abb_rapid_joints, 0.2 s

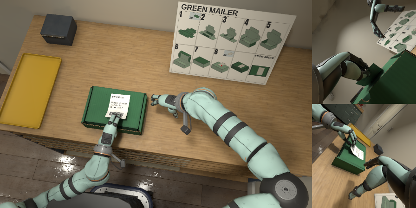R joints 93 77 -95 105 134 -43 -26, 491 -194 152, 1 4 -100, 38 92 4, 81, tips 13 -8 104, 18 87 105, 4 87 106. L joints 11 1 -49 110 -57 -61 77, 452 -22 100, 84 0 -54, -54 9 -84, 0, tips 13 -35 104, 20 -46 105, 6 -44 106. Torso joints 259. Base. Camera 214 -200 950, 34 5 -94, 14 -99 0
T_ROB_R: MoveAbsJ [93.2,76.7,-94.5,105.1,134.2,-42.8,-26.2], vmax, fine, tool0;
T_ROB_R: g_MoveTo 80.6;
T_ROB_R: Set_thumb [12.7,-7.6,104.2];
T_ROB_R: Set_index [17.6,86.5,105.1];
T_ROB_R: Set_middle [3.8,86.8,105.6];
T_ROB_L: MoveAbsJ [10.8,1.2,-49.1,110.3,-57.2,-60.5,77.2], vmax, fine, tool0;
T_ROB_L: g_MoveTo 0.0;
T_ROB_L: Set_thumb [12.5,-34.8,104.4];
T_ROB_L: Set_index [20.1,-46.1,105.0];
T_ROB_L: Set_middle [5.7,-44.0,105.6];
Set_torso [259.1];
Set_base [0.0,0.0,0.0];

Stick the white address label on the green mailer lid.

T_ROB_R: g_MoveTo 80.4;
T_ROB_R: Set_thumb [12.7,-7.7,104.4];
T_ROB_R: Set_index [17.6,86.7,105.5];
T_ROB_R: Set_middle [3.9,86.6,105.7];
T_ROB_L: MoveAbsJ [10.6,0.9,-49.0,110.8,-53.6,-61.9,75.5], vmax, fine, tool0;
T_ROB_L: g_MoveTo 0.1;
T_ROB_L: Set_thumb [12.6,-38.1,103.4];
T_ROB_L: Set_index [19.9,-45.2,104.7];
T_ROB_L: Set_middle [5.5,-41.7,104.6];
